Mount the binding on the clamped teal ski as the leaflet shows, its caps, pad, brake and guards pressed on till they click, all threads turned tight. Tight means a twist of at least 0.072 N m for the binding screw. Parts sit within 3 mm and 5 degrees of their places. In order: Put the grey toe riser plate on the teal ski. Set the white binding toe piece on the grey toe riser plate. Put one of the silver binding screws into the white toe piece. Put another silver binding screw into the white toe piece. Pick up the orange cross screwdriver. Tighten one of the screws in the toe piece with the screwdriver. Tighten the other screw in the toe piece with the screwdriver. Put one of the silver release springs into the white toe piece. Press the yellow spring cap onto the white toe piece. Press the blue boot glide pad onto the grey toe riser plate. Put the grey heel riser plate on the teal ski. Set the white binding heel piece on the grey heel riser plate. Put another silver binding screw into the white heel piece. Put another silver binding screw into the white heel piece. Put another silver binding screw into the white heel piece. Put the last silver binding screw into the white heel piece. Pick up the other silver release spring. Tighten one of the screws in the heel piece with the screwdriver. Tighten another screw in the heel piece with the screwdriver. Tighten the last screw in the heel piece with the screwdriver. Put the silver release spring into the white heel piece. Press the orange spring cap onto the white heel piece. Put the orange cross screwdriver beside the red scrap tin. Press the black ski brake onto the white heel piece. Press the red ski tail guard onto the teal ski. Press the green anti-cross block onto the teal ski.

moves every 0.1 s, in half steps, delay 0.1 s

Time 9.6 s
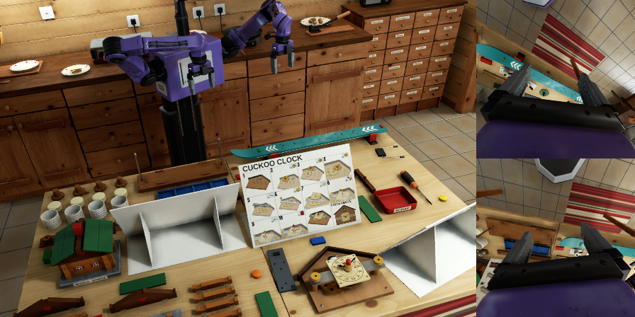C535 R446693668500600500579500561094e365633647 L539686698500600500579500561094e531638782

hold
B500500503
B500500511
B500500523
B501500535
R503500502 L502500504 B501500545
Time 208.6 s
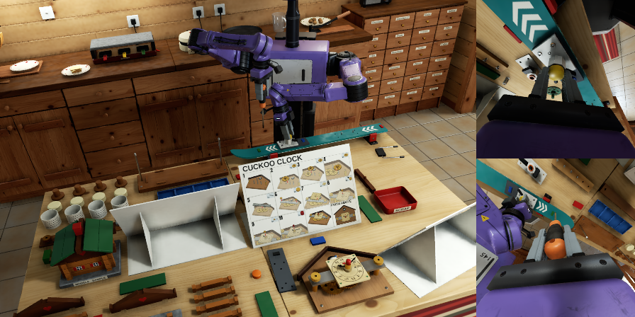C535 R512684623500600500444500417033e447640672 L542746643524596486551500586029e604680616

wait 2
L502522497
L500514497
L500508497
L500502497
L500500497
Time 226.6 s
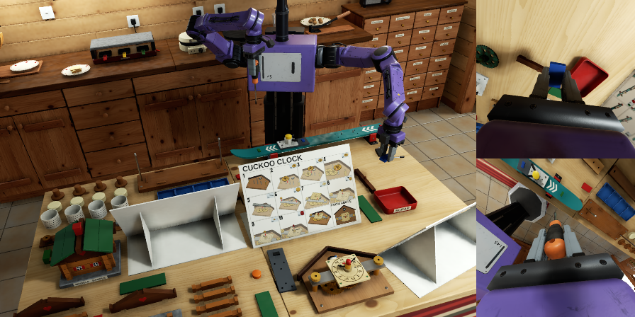C535 R507666652500600500447500415033e445633705 L634737587499600500555501417027e644667667

B478500501
hold
hold
hold
hold
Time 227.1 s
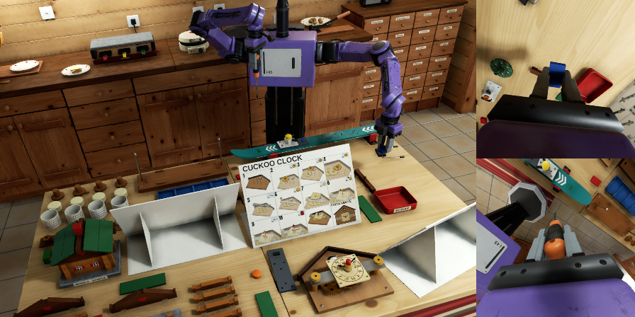C535 R508666660500600500447500415033e446633710 L635737594500600500555500417027e645667672

hold
hold
hold
L502506491
hold
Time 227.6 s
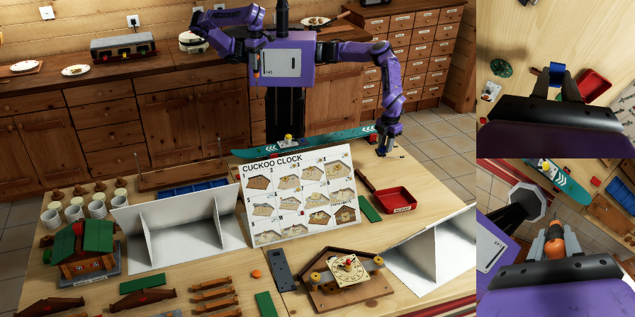C535 R508666660500600500447500415033e446633710 L635737595500600500556500417027e645667673

hold
hold
hold
hold
L471508515500520500500
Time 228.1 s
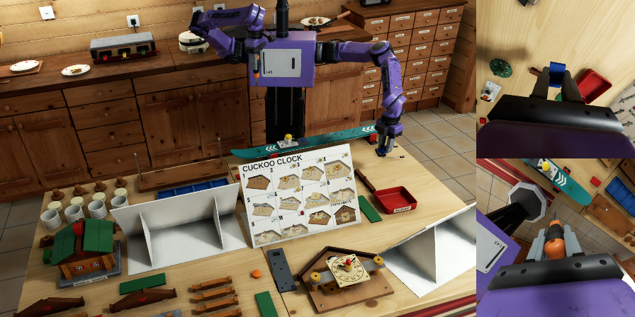C535 R508666660500600500447500415033e446633710 L635737594500600500556500417027e645667673

L441510535500542500500
L412512556500562500500
L399512567500570500500
L392514574502576501500e538494536
L390516575502578501500e531496531
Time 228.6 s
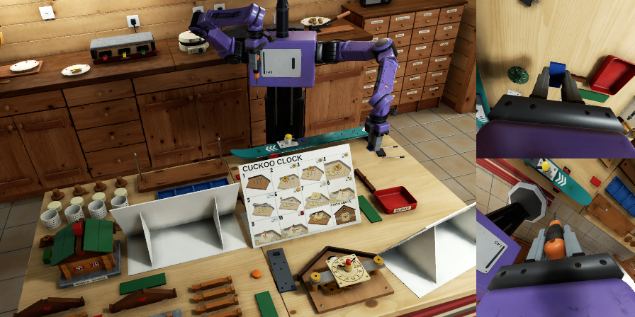C535 R508666660500600500447500415033e446633710 L623739602500600500529500404027e649664676

L390516575502578501500e523500522
L390516575502578501500e515496516
L390516575502578501500e507498508
L388514576502578501500e500498500
L389516574500578500500
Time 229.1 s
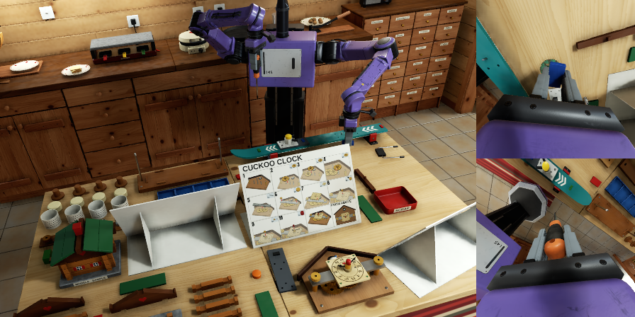C535 R508666660500600500447500415033e446633710 L598742620500600500469500405027e650664677

L389516574500578500500
L390516575502580501500
L390516575502578501500
L390516575502578501500e462496474
L392518574502576501500e455500471
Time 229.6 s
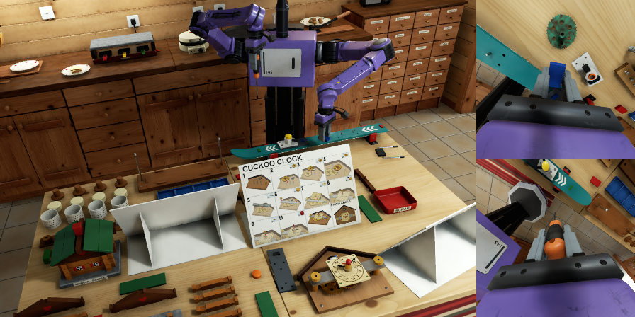C535 R508666660500600500447500415033e446632710 L577744634500600500426500433027e644663673

L406524564502568501500
L424526550500556503500
L451520531499534502500
hold
L492506504500506500500
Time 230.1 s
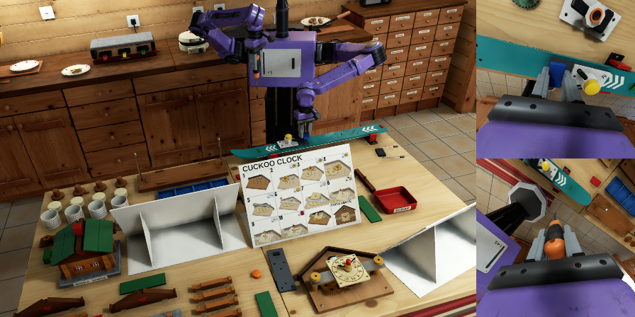C535 R508666660500600500447500415033e446633710 L559748647500600500404500472027e634665666

L498504499
hold
hold
L500518497500502500500
R500502497 L502530497
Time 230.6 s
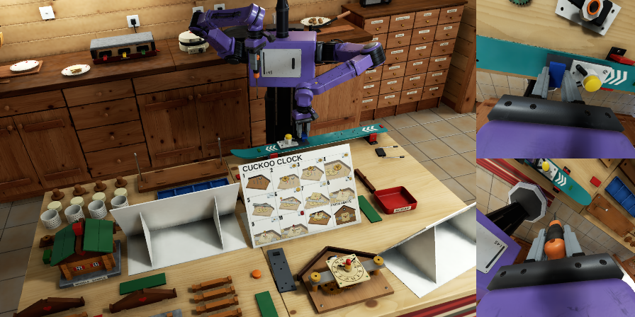C535 R508666660500600500447500415033e446633710 L558748648500600500403500475027e633665666

L502530497499504502500
hold
hold
L498504499500500500500
hold
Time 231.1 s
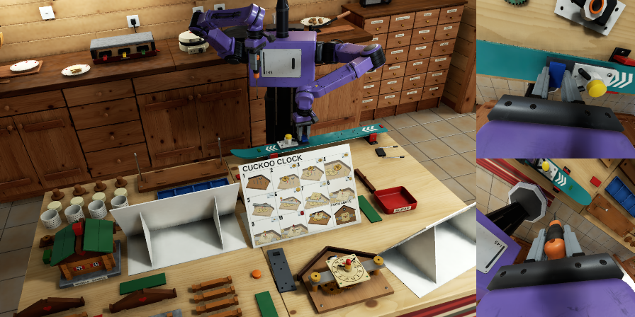C535 R508666660500600500447500415033e446633710 L559752648500600499403499477027e633666665

hold
L498504496
L498506496
L500508497500498497500
L500510497
L500512497
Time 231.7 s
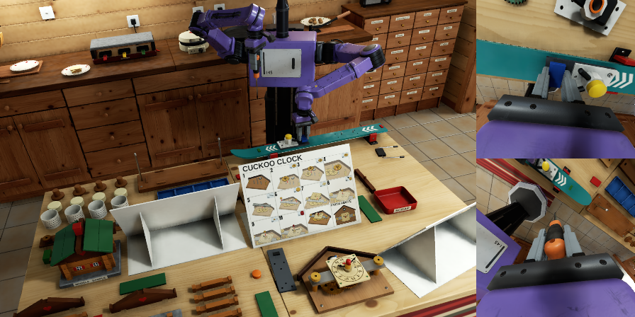C535 R508666660500600500447500415033e446633710 L559753648500600499403500476027e633666665

L500514497500500500500
L500514497
L500516497
L500512497
L500512497
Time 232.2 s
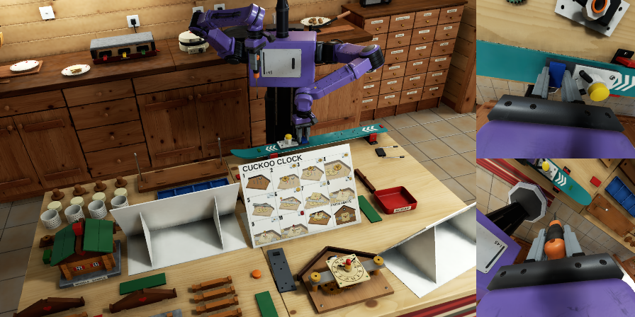C535 R508666660500600500447500415033e446633710 L559754648501600499403500476027e632667665

hold
hold
L500504497
hold
hold
hold
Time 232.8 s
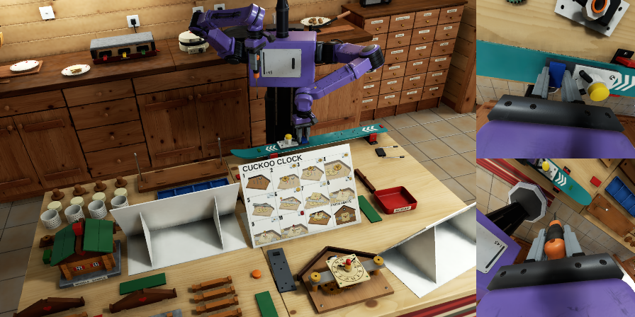C535 R508666660500600500447500415033e446633710 L559754648501600499403500476027e632667665

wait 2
L500512497
L500518497
L500524497
L500526497
L500528497
R499504492 L500530497
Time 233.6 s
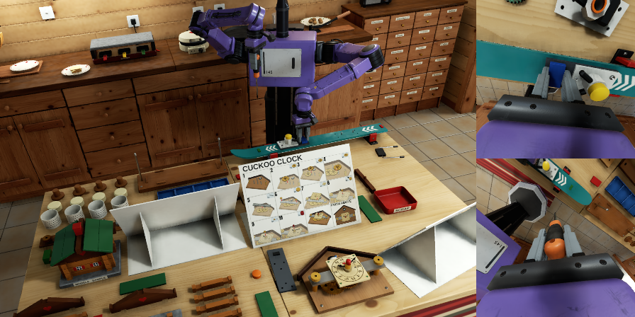C535 R508666661500600500447500415033e446633710 L559754648501600498403500476027e632667665

hold
L500528497
L500522497
L500514497
L500508497
L500504497
hold
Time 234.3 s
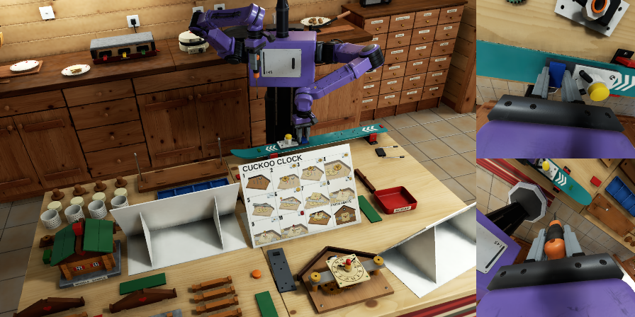C535 R508666660500600500447500415033e446633710 L559754648501600499403500476027e632667665

hold
hold
L500512497
L500522497
L500528497
L500532497
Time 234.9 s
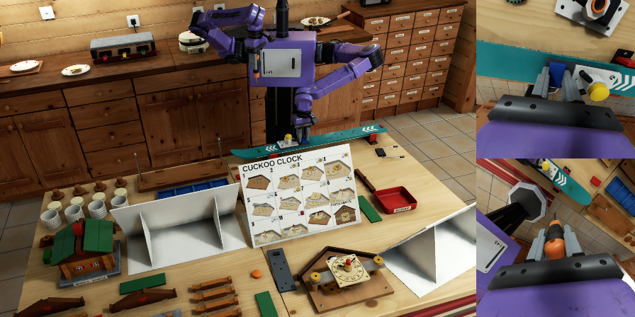C535 R508666660500600500447500415033e446633710 L559754648500600499403500476027e632666665

L500536497
hold
hold
hold
L500524497
L500514497
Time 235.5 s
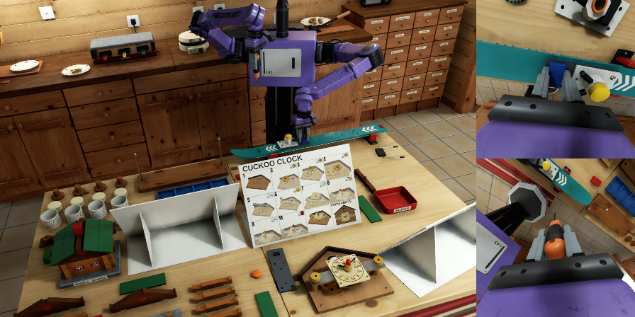C535 R508666661500600500447500415033e446633710 L559755648500600499403500476027e632667665

L500508497
L500502497e511496506
hold
L500500497
hold
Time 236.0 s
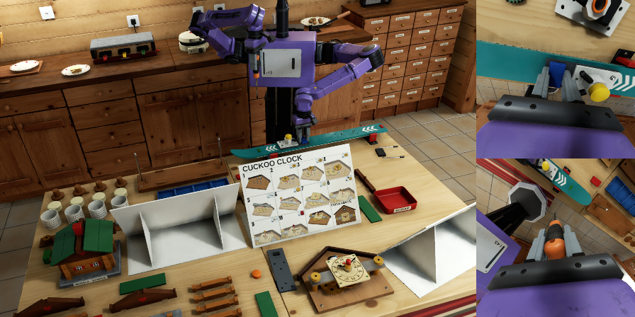C535 R508666660500600500447500415033e446633710 L559755648500600499403500476027e632667665

hold
L500500497500500500510
L500500497500500500507
L498502499
hold
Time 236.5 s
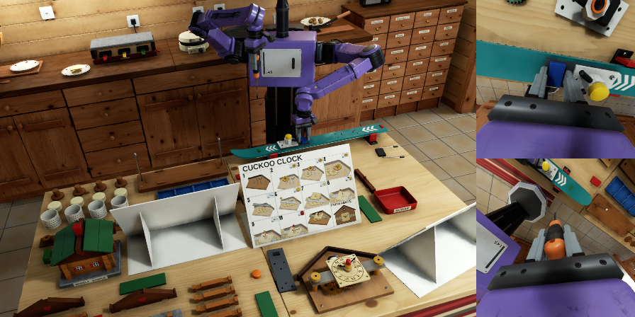C535 R508666660500600500447500415033e446633710 L559754648500600499403500476034e632667665

hold
hold
L500504497
hold
L497504498
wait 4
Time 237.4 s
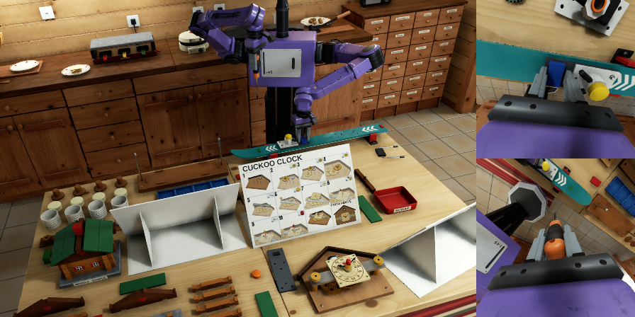C535 R508666660500600500447500415033e446633710 L558754648500600499403500476034e632667665

L496472499
L489438502
L475406506
L463392512503500500500e491436518
L455388516e484438518
L455390516e481438518
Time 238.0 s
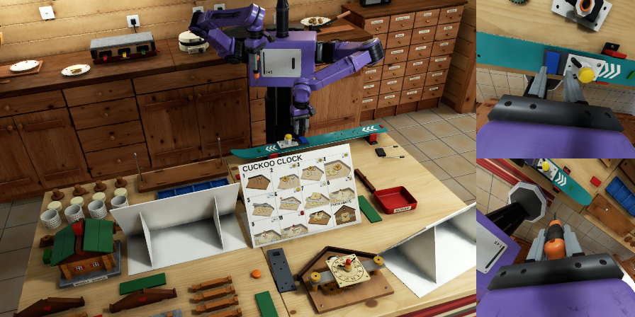C535 R508666660500600500447500415033e446633710 L555741649500600499403500476034e631660666

L459402514e483442520
L466418512
L477448508
L488474503
hold
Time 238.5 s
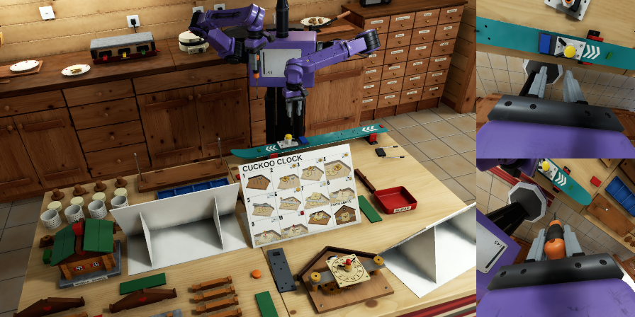C535 R508666660500600500447500415033e446633710 L547721653500600500403500476034e626650669

hold
hold
hold
B501500497
B503500490
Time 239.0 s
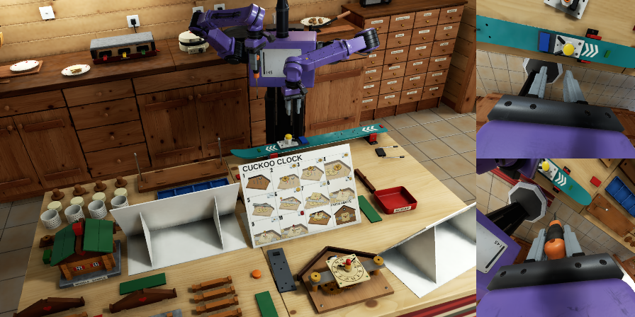C535 R508666660500600500447500415033e446633710 L547720653500600500403500476034e626649669

B506500478
B510500466
L495504496 B514499455
R494502495 B516499445
B518499438
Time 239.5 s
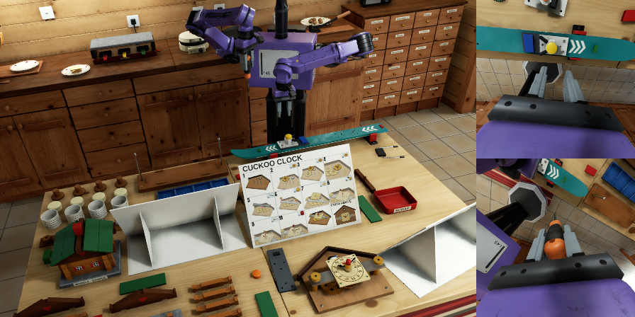C535 R496666660500600500438500422033e441633716 L534720648500600500401500487034e616649657

B520499432
L497502498 B522499427
B523499423
B524498421
B523498421
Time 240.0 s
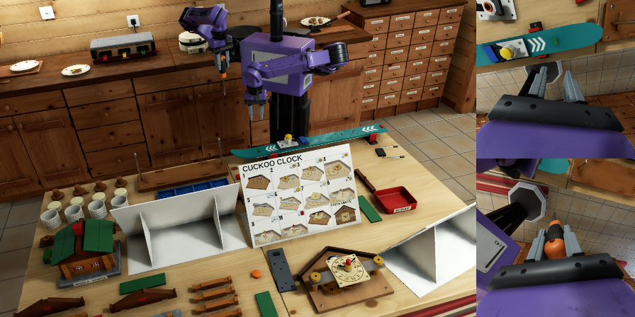C535 R468666666500600500419500441033e430633733 L502720644500600500401500514034e585649632

B522499424
L499502502500502500500 B521499429
R506500499 B520499433
B519499439
B515499449
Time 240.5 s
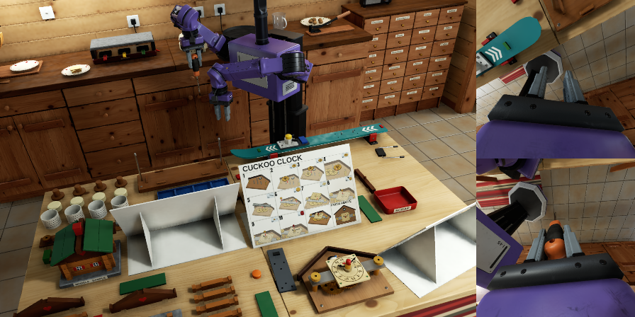C535 R437668680502600500406502465033e426632753 L465721650502600499409502541034e548649613

B511500460
L510502490 B508500472
R491504496 L495504496501498498500 B505500482
hold
R502500497 L504502498 B497500499
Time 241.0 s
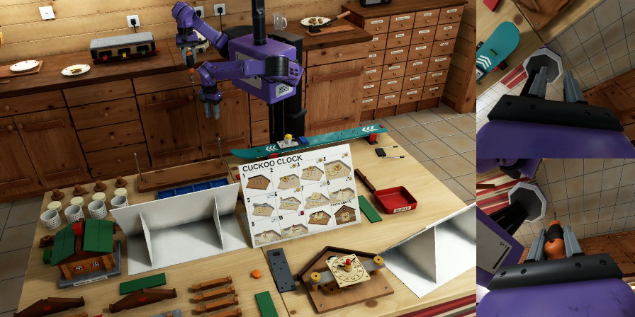C535 R432667687501600500403501477033e426631762 L455721654501600500414501551034e529650608

L512500494 B494500502
hold
B503500504
B513500508
B525500515
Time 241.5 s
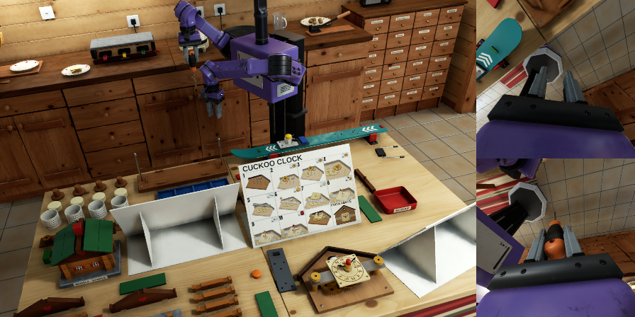C535 R434666686500600500403500475033e425631761 L457720653500600500413500550034e530650607

B536501521
B545501528
B553501532
L502504494 B559502535
B563502539
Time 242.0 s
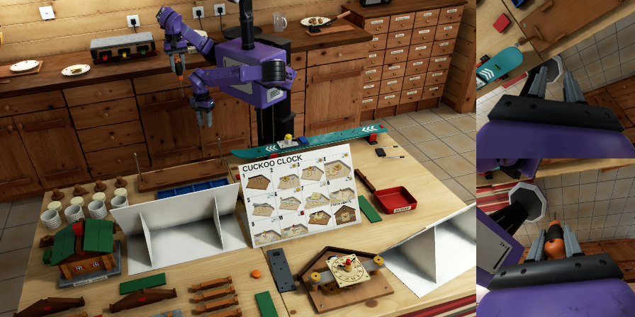C535 R419666659500600500406500465033e403631734 L445720629501600500408500540034e524650592

R499502494 B566502540
B567502541
B566503541
B562502539
B556502534
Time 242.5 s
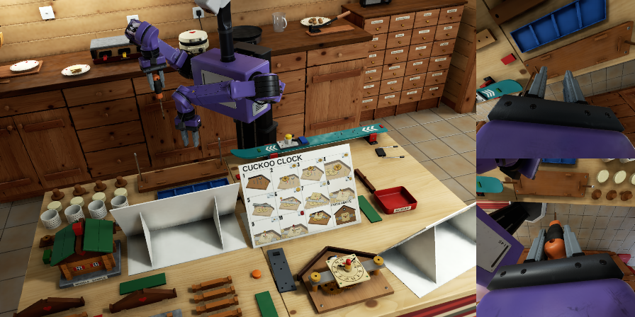C535 R405667620500600501412501452033e380632703 L436722595501600502404500527034e517648575

B549502530
B541501525
R509500502 B531501517
R508500499 L507502498 B521501512
B510501506
